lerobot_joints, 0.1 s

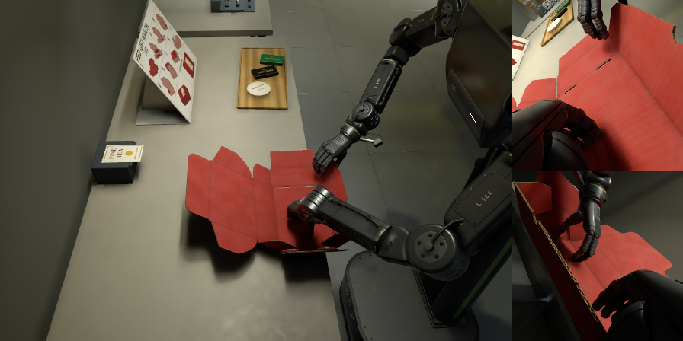R joints 0 56 -57 111 -38 -18 78, 360 -150 31, 30 22 -93, 76 54 37, 50, tips 13 8 105, 18 70 105, 3 71 106, -10 71 102, -23 73 92. L joints 44 28 -77 81 69 -46 -34, 456 42 18, -2 9 -100, -21 97 9, 58, tips 13 -3 104, 18 -73 105, 3 -74 105, -10 -76 102, -24 -77 91. Torso joints 821. Base. Camera 643 766 991, -5 -69 -72, -100 6 1
{"right_j1.pos": 0.4, "right_j2.pos": 55.5, "right_j3.pos": -57.0, "right_j4.pos": 111.4, "right_j5.pos": -38.2, "right_j6.pos": -18.4, "right_j7.pos": 78.2, "right_grip.pos": 62, "right_thumb_x.pos": 12.7, "right_thumb_y.pos": 8.0, "right_thumb_z.pos": 104.7, "right_index_x.pos": 17.5, "right_index_y.pos": 70.4, "right_index_z.pos": 105.3, "right_middle_x.pos": 3.1, "right_middle_y.pos": 70.9, "right_middle_z.pos": 105.6, "right_ring_x.pos": -10.4, "right_ring_y.pos": 71.4, "right_ring_z.pos": 102.2, "right_little_x.pos": -23.5, "right_little_y.pos": 73.2, "right_little_z.pos": 92.0, "left_j1.pos": 43.6, "left_j2.pos": 28.2, "left_j3.pos": -77.0, "left_j4.pos": 80.8, "left_j5.pos": 69.0, "left_j6.pos": -45.8, "left_j7.pos": -33.6, "left_grip.pos": 73, "left_thumb_x.pos": 12.7, "left_thumb_y.pos": -2.8, "left_thumb_z.pos": 104.3, "left_index_x.pos": 17.8, "left_index_y.pos": -73.5, "left_index_z.pos": 105.1, "left_middle_x.pos": 3.4, "left_middle_y.pos": -74.2, "left_middle_z.pos": 104.7, "left_ring_x.pos": -10.5, "left_ring_y.pos": -76.4, "left_ring_z.pos": 102.1, "left_little_x.pos": -23.6, "left_little_y.pos": -77.1, "left_little_z.pos": 91.0, "t1.pos": 821.3, "forward.pos": 0.0, "left.pos": 0.0, "turn_left.pos": 0.0}

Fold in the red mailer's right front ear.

{"right_j1.pos": 1.0, "right_j2.pos": 55.6, "right_j3.pos": -57.4, "right_j4.pos": 111.2, "right_j5.pos": -37.5, "right_j6.pos": -18.4, "right_j7.pos": 78.0, "right_grip.pos": 62, "right_thumb_x.pos": 12.8, "right_thumb_y.pos": 7.7, "right_thumb_z.pos": 104.7, "right_index_x.pos": 17.5, "right_index_y.pos": 70.5, "right_index_z.pos": 104.9, "right_middle_x.pos": 3.1, "right_middle_y.pos": 70.7, "right_middle_z.pos": 105.5, "right_ring_x.pos": -10.4, "right_ring_y.pos": 71.3, "right_ring_z.pos": 102.2, "right_little_x.pos": -23.5, "right_little_y.pos": 73.7, "right_little_z.pos": 92.0, "left_j1.pos": 43.7, "left_j2.pos": 27.3, "left_j3.pos": -77.8, "left_j4.pos": 79.2, "left_j5.pos": 68.0, "left_j6.pos": -46.4, "left_j7.pos": -33.1, "left_grip.pos": 78, "left_thumb_x.pos": 12.7, "left_thumb_y.pos": -3.3, "left_thumb_z.pos": 104.3, "left_index_x.pos": 17.7, "left_index_y.pos": -78.2, "left_index_z.pos": 105.2, "left_middle_x.pos": 3.3, "left_middle_y.pos": -78.1, "left_middle_z.pos": 105.7, "left_ring_x.pos": -10.4, "left_ring_y.pos": -75.9, "left_ring_z.pos": 102.2, "left_little_x.pos": -23.5, "left_little_y.pos": -77.1, "left_little_z.pos": 91.0, "t1.pos": 820.4, "forward.pos": 0.0, "left.pos": 0.0, "turn_left.pos": 0.0}
